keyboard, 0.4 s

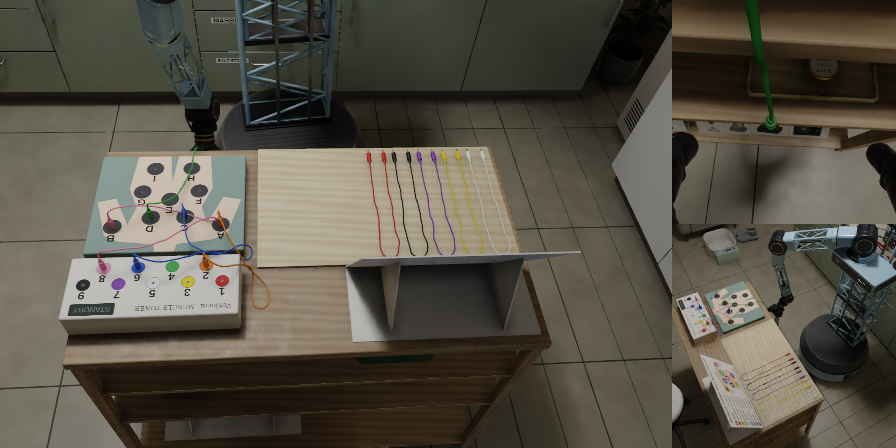R -307 1441 1163, 4 82 -57, -100 0 -7, 143, tips 0 -85 176, 30 124 158, 0 82 179, -30 124 157. Base. Camera 1970, 5 80 60, 100 -6 0

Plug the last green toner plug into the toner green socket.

> x27 thumb 0 8 0 middle 0 -13 -1
